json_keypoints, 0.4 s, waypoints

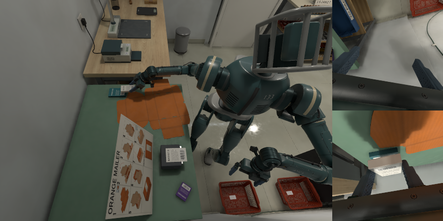R 98 -692 71, 37 -63 -68, 86 51 -1, 54. L 399 128 130, 24 1 -97, 0 100 1, 110. Base. Camera 678 -204 901, -51 -18 -84, -41 91 5
{"right": {"points": [53.1, -616.1, 152.3, 65.8, -710.9, 70.9, 129.6, -672.7, 70.3]}, "left": {"points": [370.0, 127.5, 246.9, 398.8, 193.4, 130.9, 398.8, 63.4, 129.9]}, "base": [0.0, 0.0, 0.000]}

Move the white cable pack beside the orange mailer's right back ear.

{"right": {"points": [-4.3, -598.3, 129.4, 3.3, -692.7, 47.4, 66.8, -659.6, 46.5]}, "left": {"points": [370.1, 128.0, 246.8, 399.1, 193.2, 130.5, 399.4, 63.2, 130.3]}, "base": [-0.1, 0.0, 0.000]}
